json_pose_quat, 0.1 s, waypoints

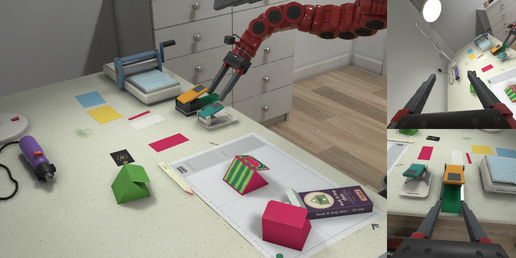R 432 -485 27, 69 0 -72, 0 -100 0, 50. L 766 -25 466, 23 -90 -37, -84 0 -54, 80. Camera 1177 622 637, -45 -75 -48, -85 53 -4
{"right": {"position": [0.432, -0.485, 0.027], "rotation": [0.002, -0.927, -0.001, -0.374], "gripper": 0.050}, "left": {"position": [0.766, -0.025, 0.466], "rotation": [0.193, 0.469, -0.680, 0.529], "gripper": 0.080}}

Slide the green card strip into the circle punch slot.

{"right": {"position": [0.446, -0.485, 0.030], "rotation": [-0.002, -0.935, -0.003, -0.354], "gripper": 0.046}, "left": {"position": [0.766, -0.026, 0.466], "rotation": [0.194, 0.469, -0.679, 0.531]}}
